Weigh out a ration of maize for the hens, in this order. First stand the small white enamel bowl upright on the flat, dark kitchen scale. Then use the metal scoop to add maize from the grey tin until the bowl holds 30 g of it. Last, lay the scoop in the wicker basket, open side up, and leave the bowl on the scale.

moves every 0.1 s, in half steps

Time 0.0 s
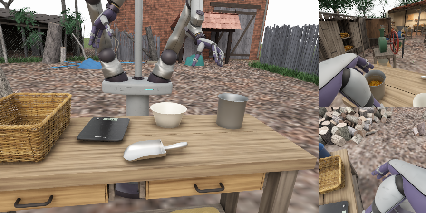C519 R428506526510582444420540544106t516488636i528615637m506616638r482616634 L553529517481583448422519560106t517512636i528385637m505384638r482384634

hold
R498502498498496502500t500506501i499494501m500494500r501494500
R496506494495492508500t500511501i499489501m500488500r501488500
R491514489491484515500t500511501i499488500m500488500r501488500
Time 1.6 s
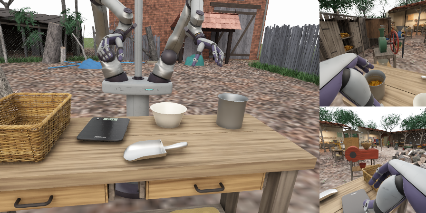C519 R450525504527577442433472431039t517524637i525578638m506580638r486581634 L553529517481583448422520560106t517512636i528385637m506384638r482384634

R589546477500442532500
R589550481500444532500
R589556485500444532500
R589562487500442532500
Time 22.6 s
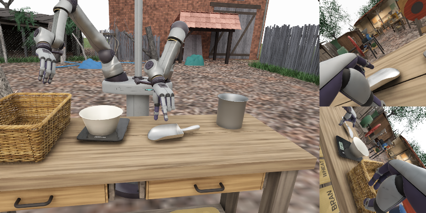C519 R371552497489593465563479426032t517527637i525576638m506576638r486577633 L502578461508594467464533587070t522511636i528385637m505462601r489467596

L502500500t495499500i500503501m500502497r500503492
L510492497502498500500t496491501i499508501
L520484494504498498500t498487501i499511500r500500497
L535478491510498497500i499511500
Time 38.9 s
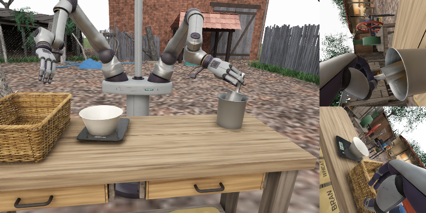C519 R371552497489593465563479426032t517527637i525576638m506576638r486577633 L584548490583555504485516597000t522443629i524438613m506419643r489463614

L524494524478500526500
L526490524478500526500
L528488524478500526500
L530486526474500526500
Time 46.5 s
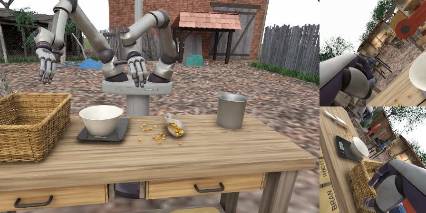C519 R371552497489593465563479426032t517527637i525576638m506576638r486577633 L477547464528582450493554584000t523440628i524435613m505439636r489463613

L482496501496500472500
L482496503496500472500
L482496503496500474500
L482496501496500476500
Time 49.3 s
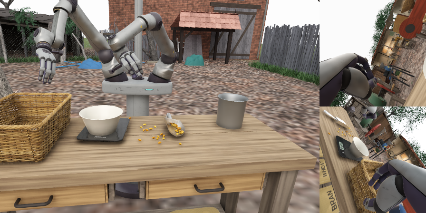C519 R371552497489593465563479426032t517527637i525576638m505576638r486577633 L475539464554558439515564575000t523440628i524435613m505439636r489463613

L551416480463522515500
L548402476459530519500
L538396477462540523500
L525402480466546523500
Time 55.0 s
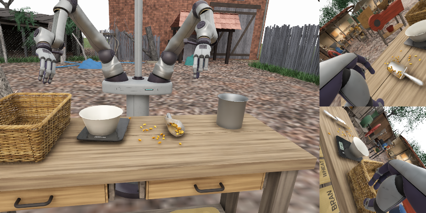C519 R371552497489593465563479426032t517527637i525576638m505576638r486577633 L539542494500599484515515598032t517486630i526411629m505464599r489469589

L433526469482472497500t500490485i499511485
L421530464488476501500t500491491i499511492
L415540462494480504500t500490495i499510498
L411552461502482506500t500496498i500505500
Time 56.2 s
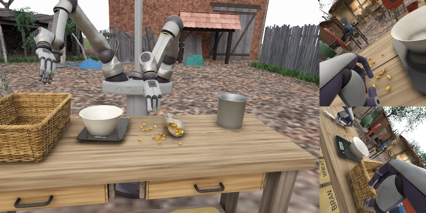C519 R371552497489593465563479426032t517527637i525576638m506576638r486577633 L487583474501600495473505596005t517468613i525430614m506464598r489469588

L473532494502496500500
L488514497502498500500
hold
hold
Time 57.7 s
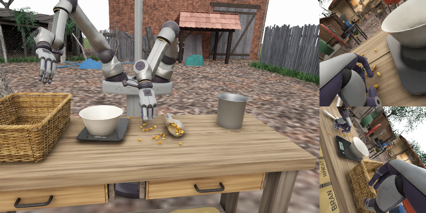C519 R371552497489593465563479426032t517527637i525576638m505576638r486577633 L484592474501600496471504596006t517469613i525429614m505463598r489469588

L502530504
L502516502
L500508500
hold
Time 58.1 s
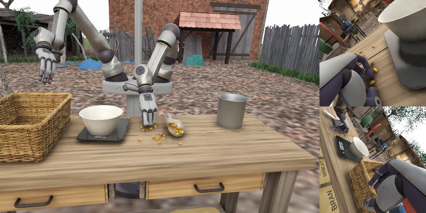C519 R371552497489593465563479426032t517527637i525576638m505576638r486577633 L484596474501600496471504596006t517469612i525429614m505463598r489469588

hold
Lt500500501
hold
hold
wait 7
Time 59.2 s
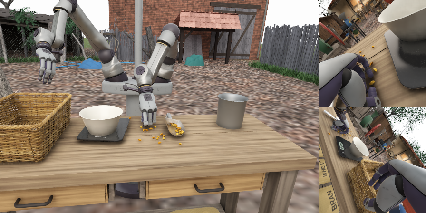C519 R371552497489593465563479426032t517527637i525576638m505576638r486577633 L484596474501600496471504596006t517468613i525429614m506463598r489469588

Lt501498501i500502500
Lt500495500i499505500
hold
Li500505500
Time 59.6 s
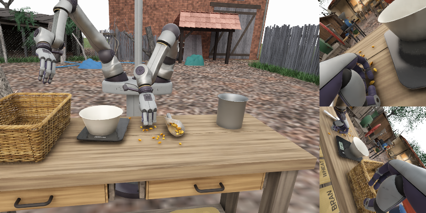C519 R371552497489593465563479426032t517527637i525576638m506576638r486577633 L484596474501600497471504596000t517465613i524434614m505463598r489469588

Lt500498500i499505500
Lt500498500i499505500
Lt500498500i499505500
Lt500497500i499505500
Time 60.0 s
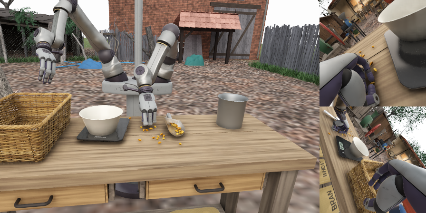C519 R371552497489593465563479426032t517527637i525576638m505576638r486577633 L484596474501600496471504596000t517462612i524440614m505463598r489469588

Lt500496500i499505500
Lt500496500i499504500
Lt501496500i500504499
Lt501496500i500504499
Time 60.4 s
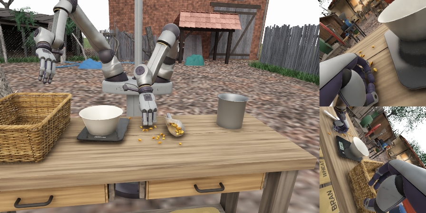C519 R371552497489593465563479426032t517527637i525576638m505576638r486577633 L484596474501600496471504596000t517459613i523445614m505463598r489469588

Lt501495500
hold
Lt501499499i500501500
Lt501498497i500502498m500501498r500501498
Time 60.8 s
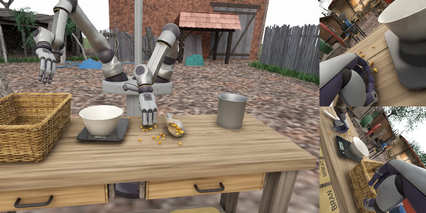C519 R371552497489593465563479426032t517527637i525576638m505576638r486577633 L484596474501600496471504596000t517458614i523446614m506463598r489469588

Lt501497497i500503498m500502495r500502495
Lm500502495
Lm500502495r500501495
Lm500502495r500501495
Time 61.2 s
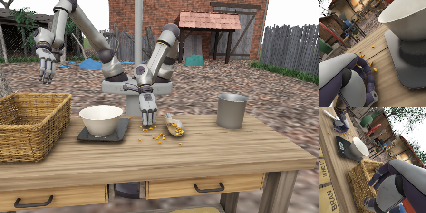C519 R371552497489593465563479426032t517527637i525576638m505576638r486577633 L484596474501600496471504596000t517457612i523448612m506466593r489471583

Li500502499m500502495r500501495
Lm500502495r500501495
Lm500501495r500501495
Lm500501495r500500496
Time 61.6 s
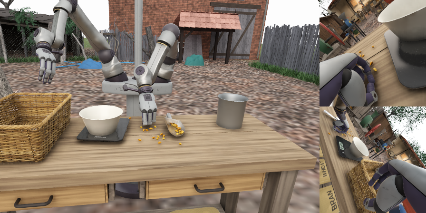C519 R371552497489593465563479426032t517527637i525576638m506576638r486577633 L484596474501600496471504596000t516457613i523447612m506468586r489472575

Lm500500496r500500496
Lm500500497r500499497
hold
hold
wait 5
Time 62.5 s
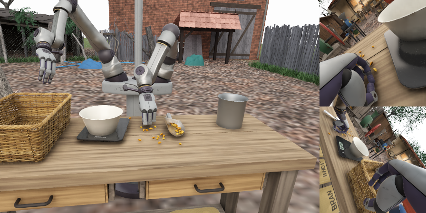C519 R371552497489593465563479426032t517527637i525576638m505576638r486577633 L484596474501600496471504596000t516457613i523447612m506468582r489471572

hold
hold
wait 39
L500496500
L500490500
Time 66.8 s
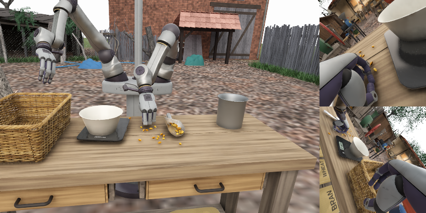C519 R371552497489593465563479426032t517527637i525576638m505576638r486577633 L484596474501600496471504596000t516457613i523447613m505468582r489471572

L500484500
L500482500
L500480500
L500478500
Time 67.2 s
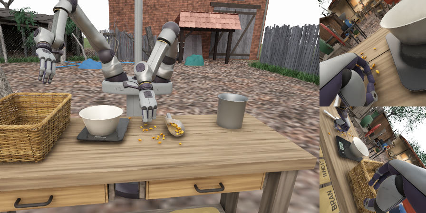C519 R371552497489593465563479426032t517527637i525576638m506576638r486577633 L484593474501600496471504596000t516457613i523447613m505468582r489471572

L500474500
L500474500t501498499i500499500r500500501
L500474500t501499499m500499503r500500503
L500478500m500499504r500500504
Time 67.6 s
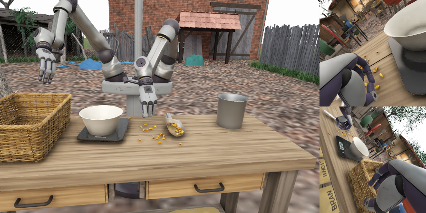C519 R371552497489593465563479426032t517527637i525576638m506576638r486577633 L484588474501600496471504596000t516457613i523446613m505468582r489471572

L500486500m500499505r500500504
Lr500500503
Lm500500502r500500502
hold
Lm500500501r500500501
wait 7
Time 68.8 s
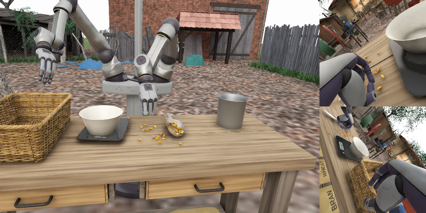C519 R371552497489593465563479426032t517527637i525576638m506576638r486577633 L484585474501600496471504596000t517457612i523446613m505467588r489471578

hold
hold
Lt500502500i500497500m500499502r500500502
Lt500506501i501489501m500498506r500499506
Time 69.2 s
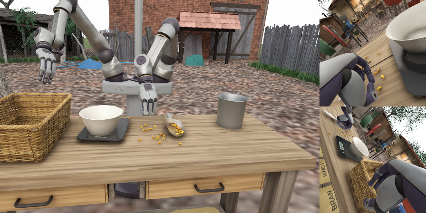C519 R371552497489593465563479426032t517527637i525576638m506576638r486577633 L484585474501600496471504596000t517458612i523445613m506467589r489471579

Lt500510501i501484501m500497509r500498509
Lt500509501i501487501m500498508r500498508
hold
Lm500499502
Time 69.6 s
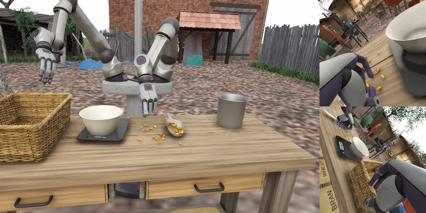C519 R371552497489593465563479426032t517527637i525576638m506576638r486577633 L484585474501600496471504596005t517468613i525429614m506464598r489469588

Li500501500
Li500501500
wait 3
L502512500
L504524498
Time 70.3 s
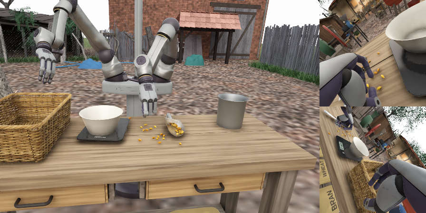C519 R371552497489593465563479426032t517527637i525576638m506576638r486577633 L484586474501600496471504596006t517469613i525430614m506463599r489469588

L506538498
L506544498
L504540500
L502530500
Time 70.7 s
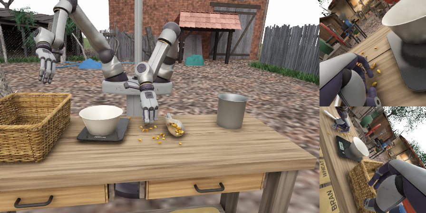C519 R371552497489593465563479426032t517527637i525576638m505576638r486577633 L485594474501600497471504596006t517469613i525430614m506463599r489469588

L500520500
L500512500
L500510500t501500500
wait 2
Lt502500501i500499500
hold
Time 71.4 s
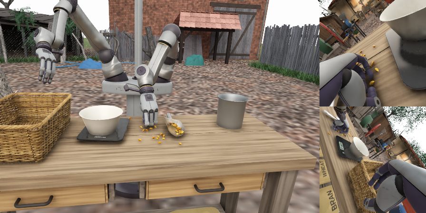C519 R371552497489593465563479426032t517527637i525576638m505576638r486577633 L485596474501600496471504596005t517468612i525429614m506463599r489469588

hold
hold
Lt502501502
Li500499501
hold
Li500500501
Lt502501502
hold
Lt502501502
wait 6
Li500499500
hold
hold
hold
Lt503501503
hold
hold
Li500501500
hold
hold
Lt502502502
Lt501498501i500503500
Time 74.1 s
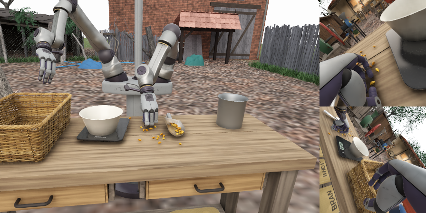C519 R371552497489593465563479426032t517527637i525576638m506576638r486577633 L485596474501600496471504596005t517468613i525430614m505463599r489469588

L498508502t500496500i499505500
L500504502t500495500i500505500
Li499505500
hold
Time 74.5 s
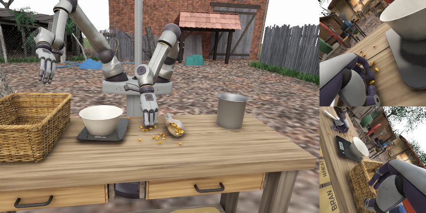C519 R371552497489593465563479426032t517527637i525576638m505576638r486577633 L485596474501600497472504596000t517464613i524436614m506463599r489469588

L500502500t500498500
Lt500498500
hold
Li500503499m500501498r500501498
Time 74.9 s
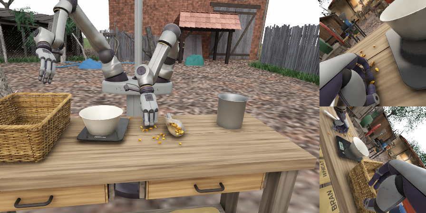C519 R371552497489593465563479426032t517527637i525576638m505576638r486577633 L485596474501600496471504596000t517462613i524437614m505463599r489469588

L500502500m500502495r500501495
Li500503499m500502495r500502495
Lt500499500i500497501m500499502r500499502
Li500497501
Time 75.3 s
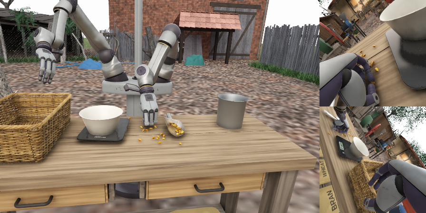C519 R371552497489593465563479426032t517527637i525576638m505576638r486577633 L485596474501600496471504596000t517461612i524440613m505465595r489471585

hold
hold
Li500499501
Lt500500501i500498501
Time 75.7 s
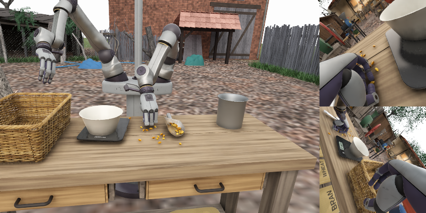C519 R371552497489593465563479426032t517527637i525576638m506576638r486577633 L485596474501600496471504596000t517461612i524438614m506463598r489469588

hold
Lt501500501
hold
hold
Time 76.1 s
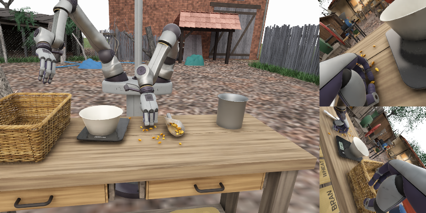C519 R371552497489593465563479426032t517527637i525576638m505576638r486577633 L485596474501600496471504596000t517460613i524437614m506463598r489469588

hold
hold
hold
hold
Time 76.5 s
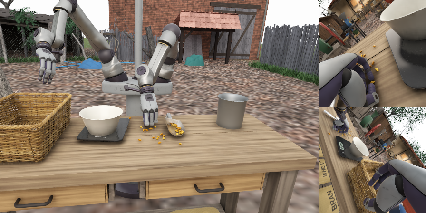C519 R371552497489593465563479426032t517527637i525576638m506576638r486577633 L485596474501600496471504596000t517460613i524437614m506463598r489469588

L500498500i500500501
L500492500
L500486500
L500484500t500500499i500500499
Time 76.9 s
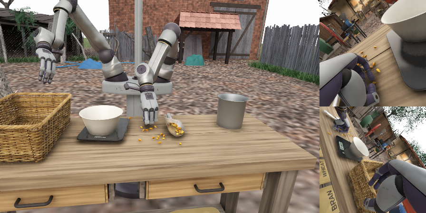C519 R371552497489593465563479426032t517527637i525576638m506576638r486577633 L485594474501600496471504596000t518461613i524437615m505463598r489469588

L500482500
L500482500
L500482500
L498484500
